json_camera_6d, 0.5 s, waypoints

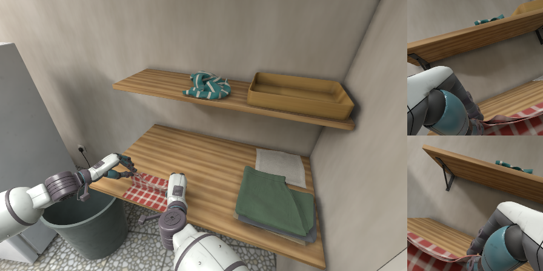R -118 209 799, -15 23 96, 19 -95 26, 0, tips 21 46 154, 29 64 155, 6 63 155. L -321 157 853, 52 37 77, -35 92 -20, 0, tips 21 -46 154, 29 -64 155, 5 -64 155. Base. Camera 1504, 2 -82 -57
{"right": {"position": [-0.118, 0.209, 0.799], "rotation": [-0.971, -0.218, -0.095, 0.188, -0.948, 0.255], "gripper": 0.000, "thumb": [0.021, 0.046, 0.154], "index": [0.029, 0.064, 0.155], "middle": [0.006, 0.063, 0.155]}, "left": {"position": [-0.321, 0.157, 0.853], "rotation": [0.782, 0.164, -0.602, -0.348, 0.915, -0.203], "gripper": 0.000, "thumb": [0.021, -0.046, 0.154], "index": [0.029, -0.064, 0.155], "middle": [0.005, -0.064, 0.155]}, "base": [0.000, 0.000, 0.000]}

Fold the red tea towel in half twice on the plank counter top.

{"right": {"position": [-0.116, 0.201, 0.800], "rotation": [-0.972, -0.215, -0.097, 0.185, -0.951, 0.248], "gripper": 0.001, "thumb": [0.022, 0.063, 0.148], "index": [0.029, 0.051, 0.150], "middle": [0.006, 0.059, 0.152]}, "left": {"position": [-0.319, 0.149, 0.854], "rotation": [0.782, 0.166, -0.601, -0.345, 0.918, -0.196], "gripper": 0.000, "thumb": [0.023, -0.066, 0.148], "index": [0.029, -0.051, 0.150], "middle": [0.006, -0.060, 0.152]}, "base": [0.001, 0.000, 0.001]}
